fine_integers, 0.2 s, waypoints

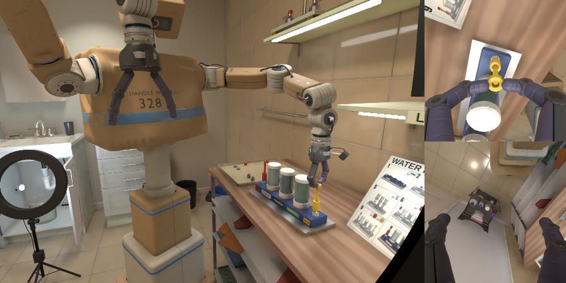R 293 -187 1235, 0 0 -100, 0 100 0, 126, tips 0 -74 146, 0 74 147. L 494 327 957, 2 -1 -100, -7 -100 1, 16, tips 0 17 130, 0 -15 130. Base. Camera 765 -442 1286, -70 68 -22, 70 71 -2
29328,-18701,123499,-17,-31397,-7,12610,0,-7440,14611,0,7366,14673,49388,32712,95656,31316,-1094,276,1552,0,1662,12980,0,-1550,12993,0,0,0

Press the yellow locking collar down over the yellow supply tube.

29324,-18725,123494,-17,-31406,-15,12610,0,-7436,14613,0,7360,14675,49412,32731,94600,31324,-1096,282,133,0,1248,12743,0,-762,12546,-1,6,1
